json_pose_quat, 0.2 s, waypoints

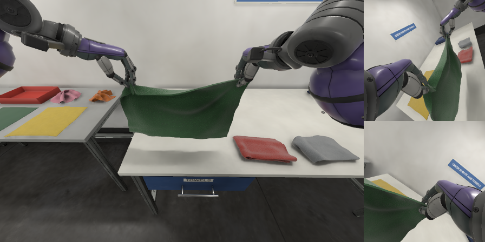R 549 -182 1135, 38 0 -93, 93 -1 38, 1, tips 19 42 122, 22 58 125, 3 58 124, -12 54 122. L 550 169 1133, 16 -21 -97, -62 74 -26, 0, tips 15 -42 123, 20 -57 126, 4 -56 125, -13 -51 121. Base. Head 0 40. Camera 182 0 1288, 76 0 -65, 0 -100 0
{"right": {"position": [0.549, -0.182, 1.135], "rotation": [0.136, 0.697, 0.692, 0.134], "gripper": 0.001, "thumb": [0.019, 0.042, 0.122], "index": [0.022, 0.058, 0.125], "middle": [0.003, 0.058, 0.124], "ring": [-0.012, 0.054, 0.122]}, "left": {"position": [0.550, 0.169, 1.133], "rotation": [0.042, -0.337, 0.932, -0.125], "gripper": 0.000, "thumb": [0.015, -0.042, 0.123], "index": [0.020, -0.057, 0.126], "middle": [0.004, -0.056, 0.125], "ring": [-0.013, -0.051, 0.121]}, "base": [0.000, 0.000, 0.000], "head": [0.001, 0.701]}

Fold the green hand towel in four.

{"right": {"position": [0.537, -0.183, 1.128], "rotation": [0.133, 0.697, 0.692, 0.131], "gripper": 0.000, "thumb": [0.019, 0.064, 0.112], "index": [0.020, 0.044, 0.119], "middle": [0.004, 0.053, 0.121]}, "left": {"position": [0.538, 0.168, 1.122], "rotation": [0.043, -0.345, 0.929, -0.125], "thumb": [0.017, -0.056, 0.117], "index": [0.020, -0.045, 0.121], "middle": [0.005, -0.050, 0.123]}}
